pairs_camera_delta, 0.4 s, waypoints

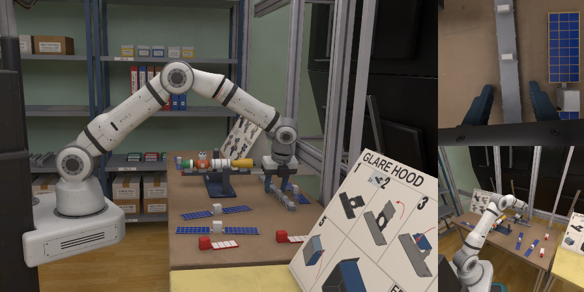R 191 145 1303, -8 86 51, 98 -1 19, 46. Base. Camera 429, 2 -98 -21

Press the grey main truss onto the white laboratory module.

position x=+0 y=+0 z=+0 rotation rx=+0.0 ry=+0.1 rz=-0.1 grip=-40 | base forward=+0 left=+0 turn_left=+0.0
